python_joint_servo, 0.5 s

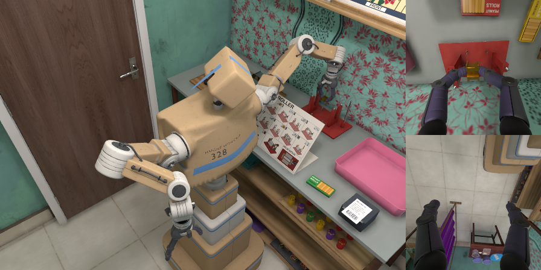R joints -13 134 16 133 -56 27 64, 275 -383 228, 0 0 -100, 0 100 0, 126, tips 0 -74 146, 0 74 147. L joints 19 123 -66 74 -54 41 59, 78 742 193, 0 1 -100, -100 8 0, 16, tips 0 16 145, 0 -17 146. Torso joints 505. Base. Camera 785 -709 1345, -56 46 -69, 65 76 -2
right.servo_j([-0.233, 2.335, 0.279, 2.326, -0.980, 0.473, 1.112])
right.gripper.move(0.126)
right.move_thumb(0.000, -0.074, 0.146)
right.move_index(0.000, 0.074, 0.147)
left.servo_j([0.335, 2.143, -1.145, 1.297, -0.944, 0.713, 1.037])
left.gripper.move(0.016)
left.move_thumb(0.000, 0.016, 0.145)
left.move_index(0.000, -0.017, 0.146)
torso.move(0.505)
base.move(0.000, 0.000, 0.000)

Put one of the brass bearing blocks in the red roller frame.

right.servo_j([-0.228, 2.334, 0.278, 2.331, -0.982, 0.473, 1.114])
left.servo_j([0.341, 2.145, -1.151, 1.298, -0.943, 0.713, 1.035])
left.gripper.move(0.001)
left.move_thumb(0.000, -0.017, 0.126)
left.move_index(0.000, 0.028, 0.115)
base.move(0.054, 0.011, -0.047)
